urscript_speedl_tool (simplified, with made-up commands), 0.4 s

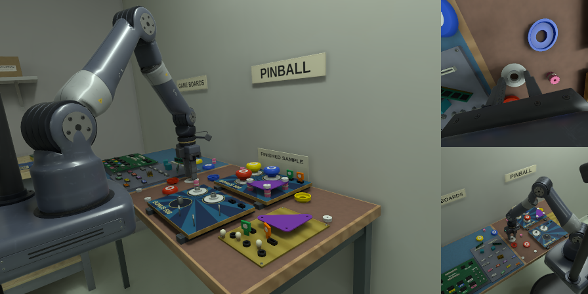R -141 304 975, 0 100 0, 58 0 -81, 40. Base. Camera 312, -2 21 98, 100 9 0

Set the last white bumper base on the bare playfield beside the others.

speedl(in_tool([0.001, -0.001, 0.013, 0.00, 0.00, 0.00]), a=5)
rq_move(255)
set_base([0.000, 0.000, 0.000])
